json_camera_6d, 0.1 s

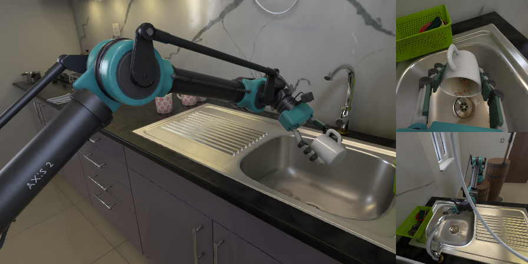R 359 56 714, 53 76 -37, -85 49 -20, 64. Camera 441, -5 -91 -41
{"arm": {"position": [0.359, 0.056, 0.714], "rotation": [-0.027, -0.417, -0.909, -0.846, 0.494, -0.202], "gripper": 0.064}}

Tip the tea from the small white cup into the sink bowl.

{"arm": {"position": [0.358, 0.062, 0.712], "rotation": [-0.032, -0.291, -0.956, -0.888, 0.447, -0.106], "gripper": 0.055}}
